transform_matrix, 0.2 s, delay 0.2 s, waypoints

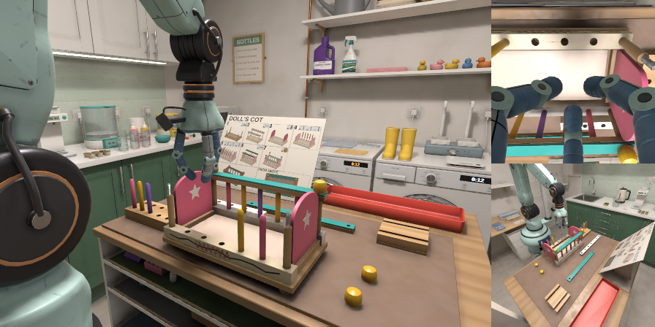R 328 56 194, 1 3 -100, 50 86 3, 23, tips 0 -20 146, 17 10 147, -17 10 146. Base. Camera -90 -329 354, 81 54 -24, 55 -84 -1
matrix: -0.863 0.504 0.009 0.328 0.505 0.863 0.025 0.056 0.005 0.026 -1.000 0.194; gripper: 0.023; thumb: 0.000 -0.020 0.146; index: 0.017 0.010 0.147; middle: -0.017 0.010 0.146
base: 0.000 0.000 0.000

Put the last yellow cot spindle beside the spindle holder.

matrix: -0.862 0.506 0.020 0.313 0.506 0.862 0.024 -0.041 -0.005 0.031 -1.000 0.175
base: -0.001 0.000 0.000
